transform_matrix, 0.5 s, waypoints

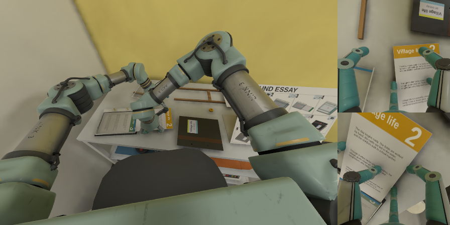R 435 28 805, 25 -7 -96, -97 5 -26, 63, tips 0 -40 147, 35 20 147, -34 20 147. L 573 -37 835, -16 -47 -87, -90 -30 33, 120, tips 0 68 146, 59 -34 147, -60 -34 147. Base. Head -8 51. Camera 103 -10 1338, 62 -9 -78, -14 -99 0
right matrix: -0.066 -0.965 0.253 0.435 -0.996 0.050 -0.069 0.028 0.054 -0.257 -0.965 0.805; gripper: 0.063; thumb: 0.000 -0.040 0.147; index: 0.035 0.020 0.147; middle: -0.034 0.020 0.147
left matrix: 0.415 -0.895 -0.162 0.573 -0.831 -0.300 -0.469 -0.037 0.371 0.330 -0.868 0.835; gripper: 0.120; thumb: 0.000 0.068 0.146; index: 0.059 -0.034 0.147; middle: -0.060 -0.034 0.147
base: 0.000 0.000 0.000
head: -0.141 0.889

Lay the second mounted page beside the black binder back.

right matrix: -0.063 -0.972 0.226 0.433 -0.997 0.050 -0.065 0.029 0.052 -0.229 -0.972 0.803; index: 0.034 0.019 0.146; middle: -0.035 0.019 0.147
left matrix: 0.429 -0.884 -0.188 0.572 -0.831 -0.304 -0.467 -0.036 0.355 0.356 -0.864 0.829; index: 0.059 -0.034 0.146; middle: -0.060 -0.031 0.146
